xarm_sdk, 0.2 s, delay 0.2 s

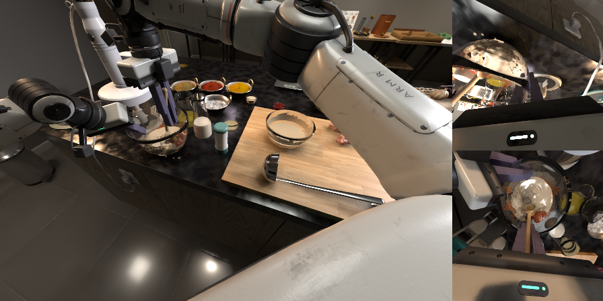R 546 -17 139, -4 -2 -100, 67 -74 -1, 10. L 631 97 62, 54 -31 -78, 22 95 -22, 11. Base. Head -22 47. Camera 144 -30 401, 63 -26 -73, -38 -93 0
right.set_servo_cartesian([545.5, -17.2, 138.7, -179.2, 2.4, 42.1])
right.set_gripper_position(70)
left.set_servo_cartesian([631.1, 96.7, 62.5, -164.2, 35.6, 176.5])
left.set_gripper_position(72)
base.move(0.0, 0.0, 0.0)
head.move(-22.0, 47.0)

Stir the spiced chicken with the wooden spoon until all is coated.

right.set_servo_cartesian([540.7, 12.8, 129.9, -176.2, -6.0, 41.7])
right.set_gripper_position(7)
left.set_servo_cartesian([630.2, 95.9, 61.6, -163.2, 35.0, 177.2])
left.set_gripper_position(0)
